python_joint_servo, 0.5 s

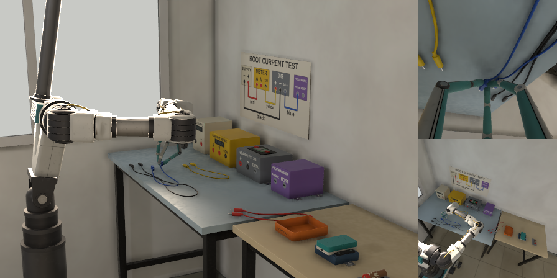R joints 97 22 -88 106 102 -62 -91, 524 179 33, -17 51 -84, -97 7 24, 2, tips 0 -15 197, 3 1 199, -3 2 199. Torso joints 220. Base. Camera -212 -2165 695, 37 90 -22, 93 -38 0
arm.servo_j([1.693, 0.375, -1.539, 1.853, 1.779, -1.081, -1.594])
arm.gripper.move(0.002)
arm.move_thumb(0.000, -0.015, 0.197)
arm.move_index(0.003, 0.001, 0.199)
arm.move_middle(-0.003, 0.002, 0.199)
torso.move(0.220)
base.move(0.000, 0.000, 0.000)

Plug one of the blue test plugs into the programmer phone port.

arm.servo_j([1.856, 0.580, -1.576, 2.075, 1.621, -1.124, -1.321])
arm.gripper.move(0.043)
arm.move_thumb(0.000, 0.008, 0.188)
arm.move_index(-0.032, -0.019, 0.177)
arm.move_middle(0.032, -0.019, 0.177)
torso.move(0.219)
